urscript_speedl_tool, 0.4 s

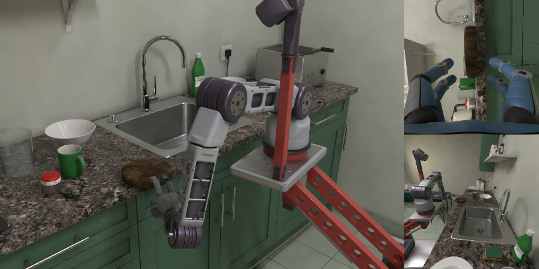R -136 714 1174, -38 1 93, 0 100 -1, 65, tips 19 -41 147, 18 40 146, -18 40 147, -18 -40 147. Camera 900, 0 40 92, 100 -1 0

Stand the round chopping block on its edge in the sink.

speedl(in_tool([0.004, 0.007, 0.002, 0.01, -0.01, -0.01]), a=5)
rq_move(124)
set_thumb([0.000, 0.000, 0.000])
set_index([0.000, 0.000, 0.000])
set_middle([0.000, -0.002, 0.000])
set_ring([0.000, 0.003, 0.000])
